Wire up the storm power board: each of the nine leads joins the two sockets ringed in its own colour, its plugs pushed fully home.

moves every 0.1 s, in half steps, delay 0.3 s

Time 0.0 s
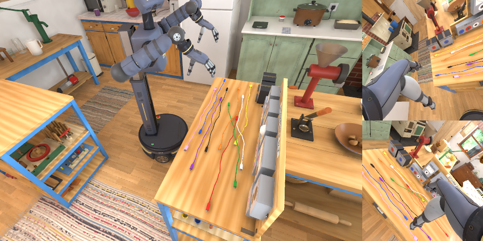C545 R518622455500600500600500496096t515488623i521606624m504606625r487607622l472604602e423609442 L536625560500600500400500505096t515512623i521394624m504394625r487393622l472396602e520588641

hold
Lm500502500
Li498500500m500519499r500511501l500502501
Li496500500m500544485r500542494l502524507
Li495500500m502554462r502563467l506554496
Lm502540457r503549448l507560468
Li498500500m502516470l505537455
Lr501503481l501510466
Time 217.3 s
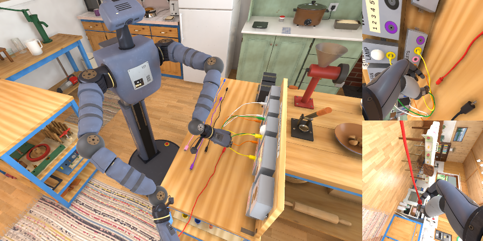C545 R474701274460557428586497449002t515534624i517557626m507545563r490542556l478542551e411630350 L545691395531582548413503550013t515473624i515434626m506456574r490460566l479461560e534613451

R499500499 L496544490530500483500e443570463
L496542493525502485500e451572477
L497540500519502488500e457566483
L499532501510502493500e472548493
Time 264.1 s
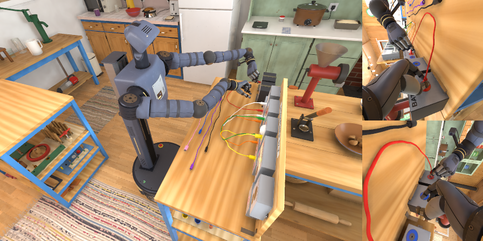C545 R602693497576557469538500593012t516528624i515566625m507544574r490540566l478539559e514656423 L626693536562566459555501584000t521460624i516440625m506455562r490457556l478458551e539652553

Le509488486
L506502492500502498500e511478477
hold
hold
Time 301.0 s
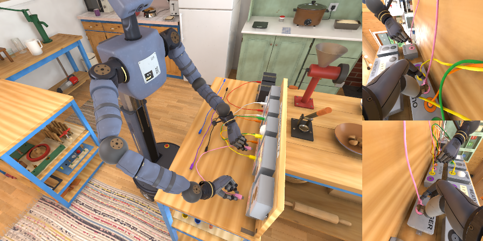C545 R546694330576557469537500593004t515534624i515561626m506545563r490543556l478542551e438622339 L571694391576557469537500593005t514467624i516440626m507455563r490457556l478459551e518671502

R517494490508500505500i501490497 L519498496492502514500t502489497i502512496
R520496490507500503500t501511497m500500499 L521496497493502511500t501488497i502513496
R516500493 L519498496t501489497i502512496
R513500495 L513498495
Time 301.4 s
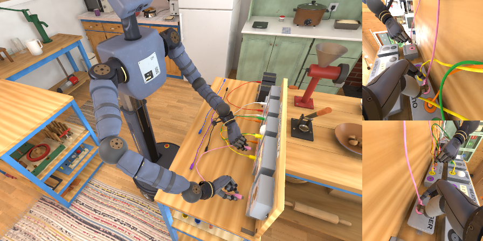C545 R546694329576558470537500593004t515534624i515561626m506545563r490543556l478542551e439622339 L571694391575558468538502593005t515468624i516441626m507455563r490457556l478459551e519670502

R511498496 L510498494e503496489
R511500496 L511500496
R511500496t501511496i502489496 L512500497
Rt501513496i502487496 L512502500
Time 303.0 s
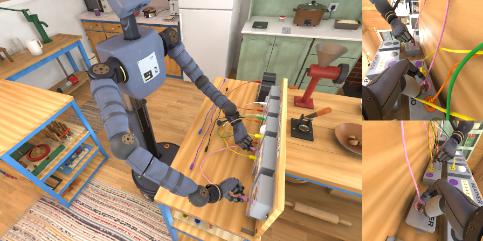C545 R552693327575560472537497593002t516536624i516561626m506544562r490543556l478542551e447623343 L576693389571561466539507592004t515467624i516442626m507455563r490457556l478459551e524667500

R517504490 L519504496
R519502489 L520504495
R519502489 L520504495
L519504496
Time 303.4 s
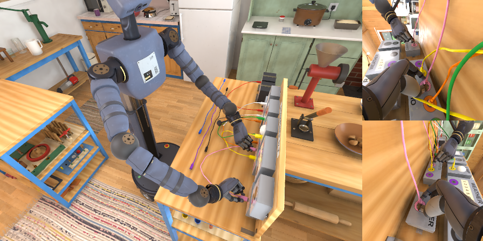C545 R552693327575560472537497593002t516536624i516561626m506544562r490543556l478542551e448623343 L577693389571561466539507592004t516467624i517442626m507455563r490457556l478459551e524667500

hold
hold
L520504495
R518504487 L522506494
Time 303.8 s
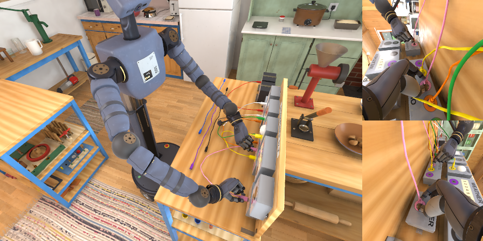C545 R552693327575560472537497593002t517536624i516561626m506544562r490543556l478542551e448624344 L577693389571561465539507592004t516467624i517442626m507455563r490457556l478459551e525666499

R520504486 L525506495
R522504487 L527504495
hold
R522504487
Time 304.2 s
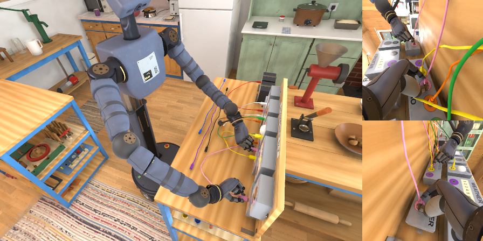C545 R552693327575560472537497593002t517536624i516561626m506544562r490543556l478542551e449624344 L578693388571561465539507592004t516467624i517442626m507455563r490457556l478459551e525666499

hold
hold
R520506486
R521506485
R523506484
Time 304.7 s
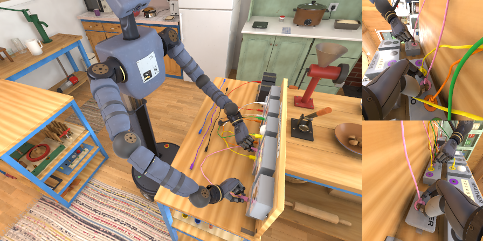C545 R553693327575560472537497593002t517536624i516561626m506544562r490543556l478542551e449624344 L578693388571561465539507592004t517467624i517442626m507455563r490457556l478459551e526666499

R525504483
hold
R515508491 L526506496
hold
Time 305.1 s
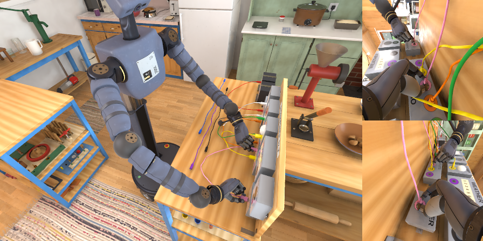C545 R553693326575560472537497593002t517536624i515561626m506544562r490543556l478542551e450624345 L578693388571561465539507592004t517467624i517442626m507455563r490457556l478459551e526666499

Rt503528487i506469485
Rt503526489i506471487m500501500
R509506492t502522491i504475489
R508506493t501520492i504477491
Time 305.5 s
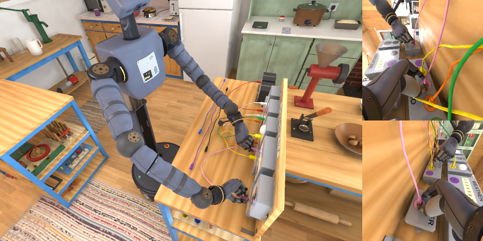C545 R554693326575560472537497593002t516536624i515561626m506544562r490543556l478542551e452625345 L578693388571561465539507592004t517467624i517442626m507455563r490457556l478459551e526666499

R506506494t501518494i502479492
R505506497t501516494i500480492
Ri503482493
Rt502516495i503483494
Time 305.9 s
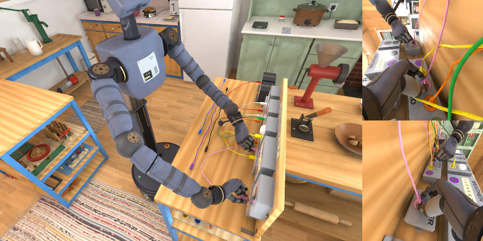C545 R554693326575560472537497593002t517536624i517561626m506545562r490543556l478542551e451625345 L578693388571561465539507592004t517467624i517442626m507455563r490457556l478459551e526666499

Rt502515495
Ri502484495
Rt501511496i501488496
Rt500504499i500496499
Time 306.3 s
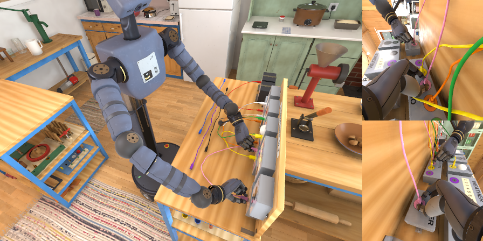C545 R554693326575560472537497593003t516535624i516561626m506545562r490543556l478542551e450624345 L578693388571561465539507592004t517467624i517442626m507455563r490457556l478459551e526666499

Rt500499500i501500500
Rt500498500i501502500
Rt500497500i500503500
Rt500496500i500503500
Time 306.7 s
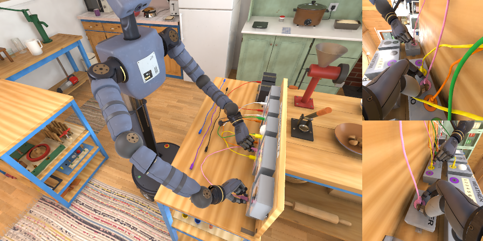C545 R554693326575560472537497593004t516534624i515562626m506545562r490543556l478542551e450624345 L578693388571561465539507592004t517467624i517442626m507455563r490457556l478459551e526666499

Rt499493500i499505499m500499505r500498503l501498502
Ri499503499m500498507r500498506l500499503
Rm500498507r500498506l501498506
Rm500500506r500500502l500499504
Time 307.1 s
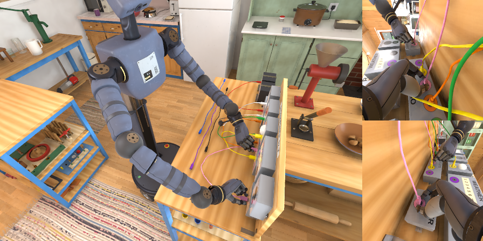C545 R554693326575560471538497593010t516530624i516566626m506545563r490543556l478542551e450624345 L578693388571561465539507592004t517467624i517442626m507455563r490457556l478459551e526666499

Rm500500505r500500502
Rm500500502r500500502l500500502
Rm500500502l501499502
Rr500500502l500500502
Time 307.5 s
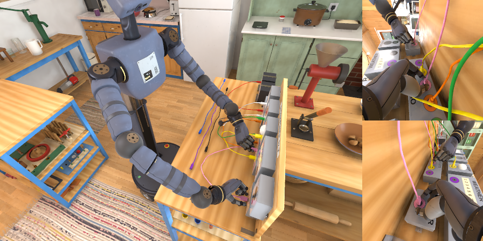C545 R554693326575560471537497593015t516526624i515569625m506543572r490541562l478539557e450624345 L578693388571561465539507592004t517467624i517442626m507455563r490457556l478459551e526666499

Rr500500502
Rl500500501
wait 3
R507506496
R510510497
hold
hold
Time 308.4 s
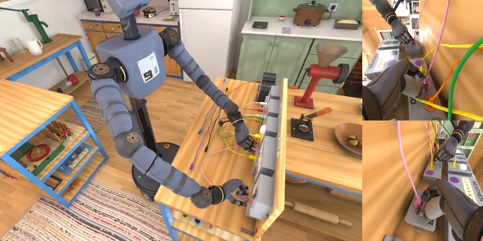C545 R554693326575560471538497593015t516526624i515569625m506543574r490540566l478539560e450624345 L578693388571561465539507592004t517467624i517442626m507455563r490457556l478459551e526666499

hold
R498508501499500498500
R491512505494498494500
R485514506493498492500
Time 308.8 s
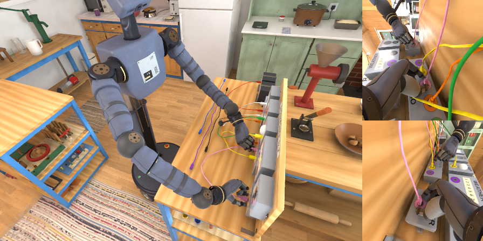C545 R555694326575560471537497593015t516526624i515569625m506543574r490540566l478539560e451625346 L578693388571561465539507592004t517467624i517442626m507455563r490457556l478459551e526666499

R488512507494500494500
R495508503
hold
R506504499500500500500
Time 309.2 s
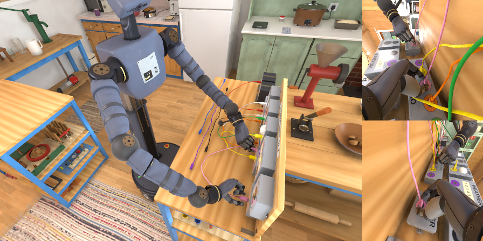C545 R552695327578555470537499593015t515526624i515569625m506543574r490540566l478539560e447626344 L578693388571561465539507592004t517467624i517442626m507455563r490457556l478459551e526666499

hold
hold
Rt500503500i500497500
Rt500504500i500496500
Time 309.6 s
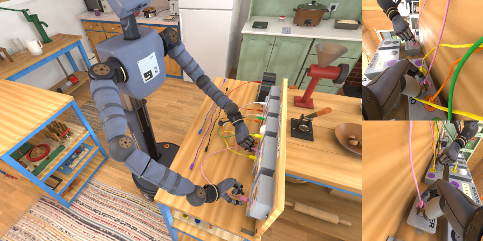C545 R551695327578554469537500593015t515526624i515569625m506543574r490540566l478539560e444626343 L578693388571561465539507592004t517467624i517442626m507455563r490457556l478459551e526666499

R506506499
Rt499504500i500496500
Ri500496500
Rt499503500i500496500
Rt500504500i500496500
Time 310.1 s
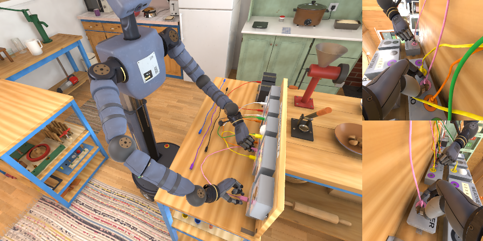C545 R551695327578554469537500593010t516529624i515566625m506543574r490540566l478539560e444627343 L578693388571561465539507592004t517467624i517442626m507455563r490457556l478459551e526666499

Rt500501500i500496500
Rt501503499i501497499
Rt501509497i502491497m500500498r500500498l501500498
Rt501516495i502486495m500500497r500500497
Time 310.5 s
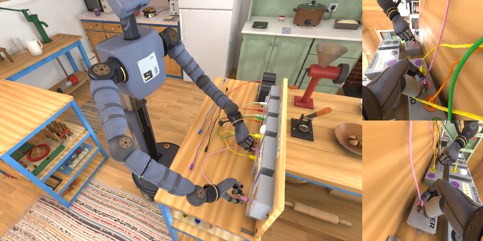C545 R551695328578554469537500593005t515532624i515562626m506543574r490540566l478539560e444627343 L578693388571561465539507592004t517467624i517442626m507455563r490457556l478459551e526666499

Rt501516494i502485494m500500497r500500497l501501497
Rt501516495i502484495m500500497r500500497
Rt502516495m500500497r500500497l501500498
Rm500500497r500500497l500500498
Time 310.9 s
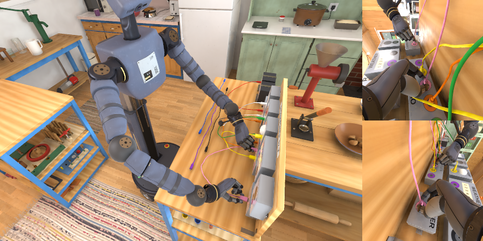C545 R551695328578554469537500593003t515533624i516560625m506543572r490540563l479539558e445627343 L578693388571561465539507592004t517467624i517442626m507455563r490457556l478459551e526666499

Ri503485494m500500497r500500497l500500498
hold
Rm500500497r500501497l500501498
hold
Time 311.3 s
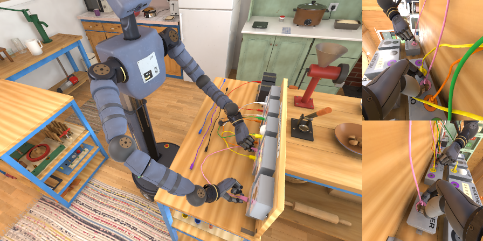C545 R551695328578554469537500593003t515534624i516560625m507544568r490540560l479540555e444627343 L578693388571561465539507592004t517467624i517442626m507455563r490457556l478459551e526666499

Rm500500497l500501498
hold
Rm500501498r500501499l500501499
hold
Rt502520492i503481492r499502500
R508504498503500505500t504532485i505469484m500500501r499501500
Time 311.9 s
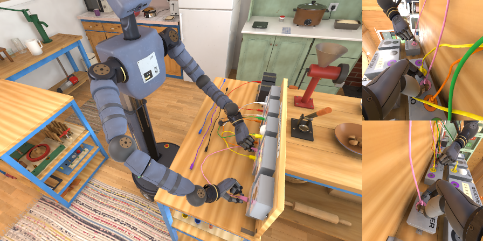C545 R551695328578554469537500593003t515534624i516560625m507544563r490541557l478541552e445627343 L578693388571561465539507592004t517467624i517442626m507455563r490457556l478459551e526666499

R511502496503500510500t505538480i507464479
R515500494504500511500t505538480i507463479m500501500
R516498493503500510500
R516498493501500506500m500500499
hold
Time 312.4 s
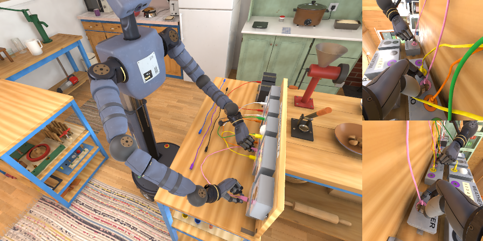C545 R552695327577557470537500593002t516534624i516560625m507545564r490543556l478542551e446625343 L578693388571561465539507592004t517467624i517442626m507455563r490457556l478459551e526666499

hold
R514502492500502500500
R514502492501502502500
R519500489504496507500
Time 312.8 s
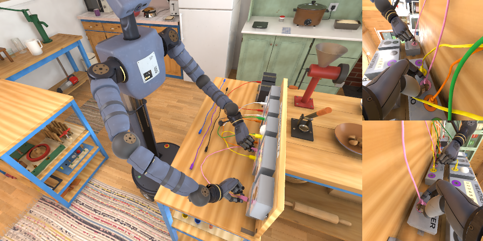C545 R552695327574561471536500593002t517535623i516560625m507545563r490543556l478542551e448624344 L578693388571561465539507592004t517467624i517442626m507455563r490457556l478459551e526666499

R522498487504492511500
R526496485502496508500
R526496485t502536481i508463478
R518504491
hold
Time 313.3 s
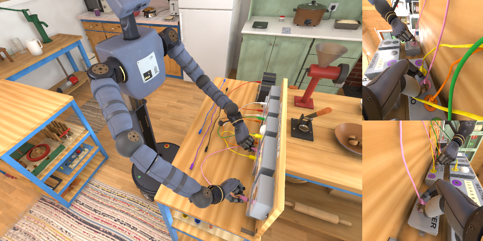C545 R552695327572565475533500594002t517535623i516560625m507545563r490543556l478542551e452623345 L578693388571561465539507592004t517467624i517442626m507455563r490457556l478459551e526666499

hold
hold
hold
Rt500533484i507465481
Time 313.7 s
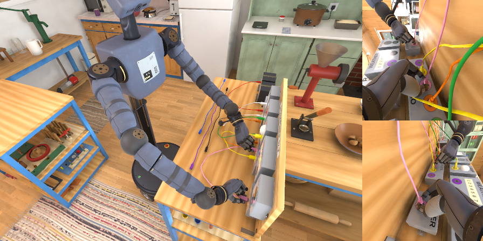C545 R554694326571566475533500594002t518535623i516560625m507545563r490543556l478542551e455623347 L578693388571561465539507592004t517467624i517442626m507455563r490457556l478459551e526666499

R512504493t498527488i505471485r500501499
R510504494t497523491i504475489
Rt497520493i503477491
Rt497518494i502480492
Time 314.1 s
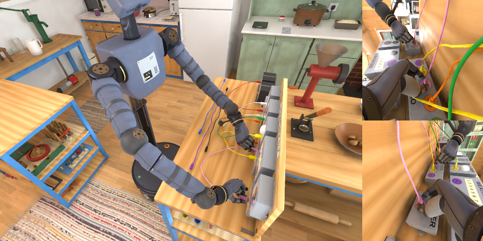C545 R554694326571566475533500594002t518535623i516560625m507545563r490543556l478542551e455623347 L578693388571561465539507592004t517467624i517442626m507455563r490457556l478459551e526666499

Rt497517494i498482493
R510508497499500503500t496517494i495485494
Rt498516495
Ri501485494
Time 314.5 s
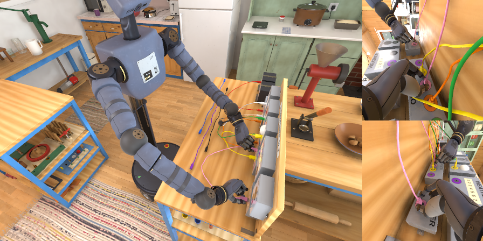C545 R554694326571566475533499594004t518533624i523559625m507545563r490544556l478542551e455623347 L578693388571561465539507592004t517467624i517442626m507455563r490457556l478459551e526666499

Rt500513496i501488496
Rt500506499i501495499
Rt500500499i500501500
Rt500498500i500502500
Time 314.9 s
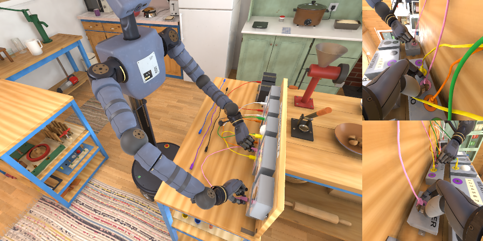C545 R554695326570567475533500594004t515533624i516559625m507545563r490544556l478542551e455623347 L578693388571561465539507592004t517467624i517442626m507455563r490457556l478459551e526666499

R511502496t500497500i500503500
Rt500496500i500503500
Rt500495500i500505500m500499504r500498503l501498502
Ri499505500m500499506r500499503l501498503
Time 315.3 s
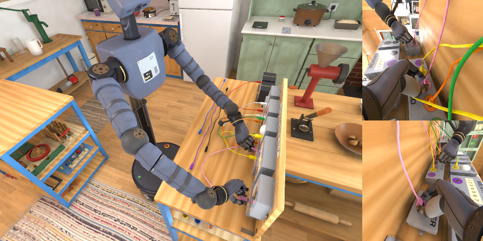C545 R555694326571566475533500594007t515531624i516562625m507545563r490544556l478542551e456623347 L578693388571561465539507592004t517467624i517442626m507455563r490457556l478459551e526666499

Rm500500506r500498506l501498506
Rm500500506
Rm500500502
Rm499500502r500500502l500500502
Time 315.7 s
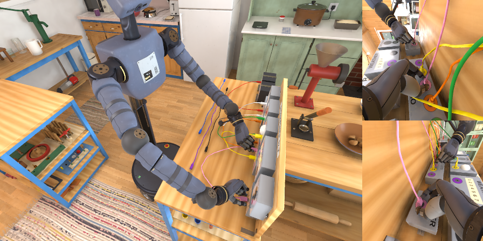C545 R555694326571566475533500594014t515526624i516567625m507544567r490542559l479540554e456623347 L578693388571561465539507592004t517467624i517442626m507455563r490457556l478459551e526666499

Rm499500502r500500502l500500502
Rm500500503r500500502
Rm500500502r500500502
Rm500500502
Rm500500501r500499501
R505506497500500500500
R500508500499500494500
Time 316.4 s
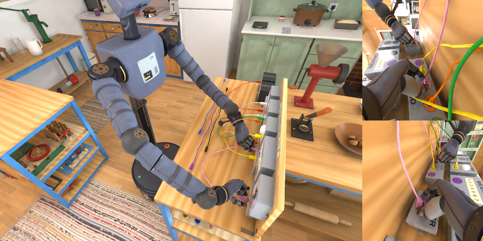C545 R555694326571566475533500594015t515526624i516569625m506543574r490541565l478539559e456623347 L578693388571561465539507592004t517467624i517442626m507455563r490457556l478459551e526666499

R492510502496500486500
R486510504494500482500
R486510504493500481500
R494508501495500487500
hold
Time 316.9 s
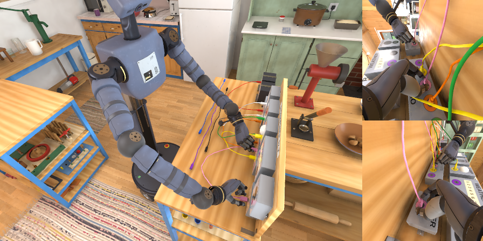C545 R553695327575561473534500594015t515526624i516568625m506543574r490540566l479539559e452624346 L578693388571561465539507592004t517467624i517442626m507455563r490457556l478459551e526666499

hold
R506506499t500502500i500498500
Rt500505500i500495500
hold
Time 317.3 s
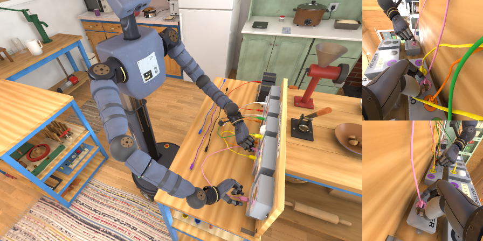C545 R551695327579554472534500594015t515526624i516568625m506543574r490540566l479539559e445627343 L578693388571561465539507592004t517467624i517442626m507455563r490457556l478459551e526666499

Rt500504500i500495500
Rt500504500i500495500
Rt500504500i500495500
Rt499502500i500494500
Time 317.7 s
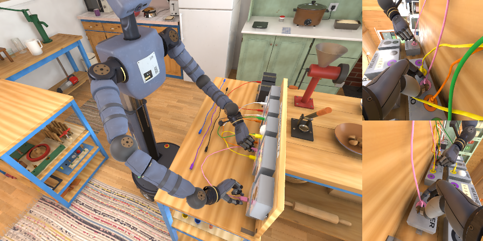C545 R551695327579554472534500594009t515530624i516564626m506543574r490540566l479539559e446627343 L578693388571561465539507592004t517467624i517442626m507455563r490457556l478459551e526666499

Rt500505498i501494498m500500499
Rt501512496i502488495m500500497r500500497l500500498
Rt502518494i503484493l501500497
Rm500500497r500500497
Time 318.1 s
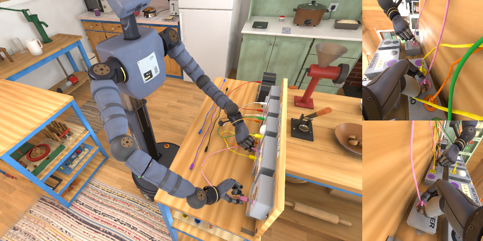C545 R551695327579554472533500594005t515531625i515560626m506544574r490540566l479539559e446627343 L578693388571561465539507592004t517467624i517442626m507455563r490457556l478459551e526666499

Rm500500497r500500497l501501497
R506504499501500502500t502521492i503480492m500500497
R509504499503506505500t504533485i506469484m500500497r500500497l500500498
R510502501502510508500t505539480i508464479m500500497r500501497l500500498
R512500500503512510500i508463479m500500497l500501498
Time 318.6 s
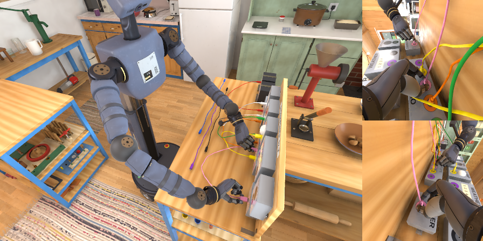C545 R551695327579554472534500594004t515533624i516559625m506544570r490540562l479539556e446627343 L578693388571561465539507592004t517467624i517442626m507455563r490457556l478459551e526666499

R513500499503512510500m500500497r500501498l500501498
Ri508463478m500500497r500501498
R511502496501504502500
Rm500501498r500501499l500501499
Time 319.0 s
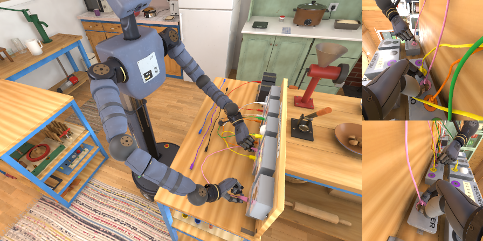C545 R552695328575558468539500592002t515534624i516559625m507544566r490541559l479540553e446625343 L578693388571561465539507592004t517467624i517442626m507455563r490457556l478459551e526666499

hold
hold
R512502493499498503500r499501499
R514500492501496506500
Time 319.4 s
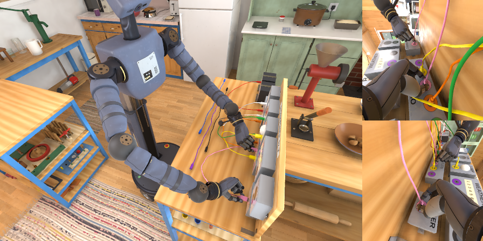C545 R552695328572560466542500591003t516534624i516559625m507545563r490542557l478542551e446623342 L578693388571561465539507592004t517467624i517442626m507455563r490457556l478459551e526666499

R515500491
R517500490503498505500
hold
hold
hold
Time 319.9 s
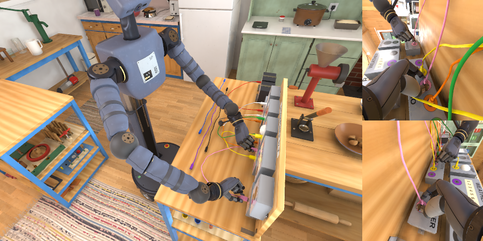C545 R552695328571562468541500591003t516534624i516559625m507545563r490543556l478542551e448622343 L578693388571561465539507592004t517467624i517442626m507455563r490457556l478459551e526666499

R520502490499500503500
R523502488500498504500
R525500487
R524502486
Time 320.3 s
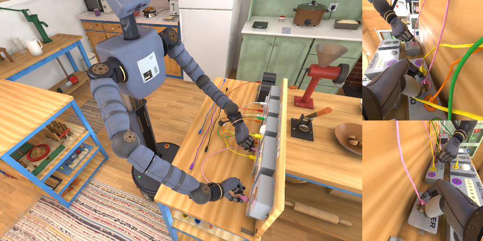C545 R552695327570564470540500592003t517534624i516559625m507545563r489543556l478542551e449622343 L578693388571561465539507592004t517467624i517442626m507455563r490457556l478459551e526666499

R524502486
hold
hold
hold
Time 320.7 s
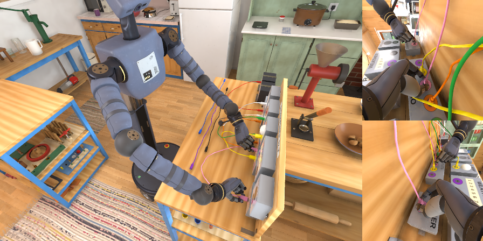C545 R553695327569566471538500592002t519535623i516560625m507545563r489543556l478542551e451622344 L578693388571561465539507592004t517467624i517442626m507455563r490457556l478459551e526665499

R520498486501500502500
R518498487503498505500
R518496487502498508500
R516498488501498506500
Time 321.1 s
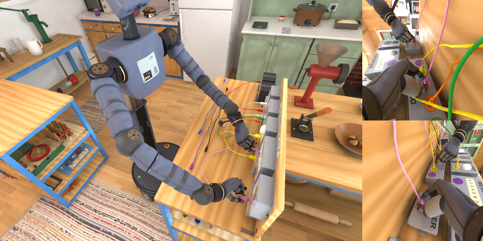C545 R553695327569566471538500592002t519535623i516560625m507545563r489543556l478542551e452622345 L578693388571561465539507592004t517467624i517442626m507455563r490457556l478459551e526665499

R516498488
R516502488500500500500
R516502488
hold
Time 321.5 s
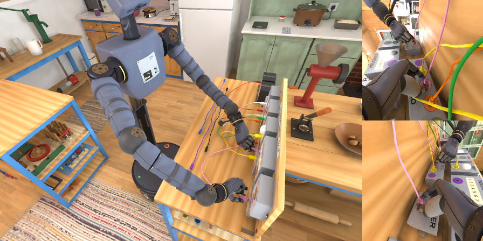C545 R553694327567570474536500593002t519535623i516560625m507545563r489543556l478542551e455620346 L578693388571561465539507592004t517467624i517442626m507455563r490457556l478459551e526666499

hold
R518502487499498498500
R520504486499496498500
R520502486500496500500
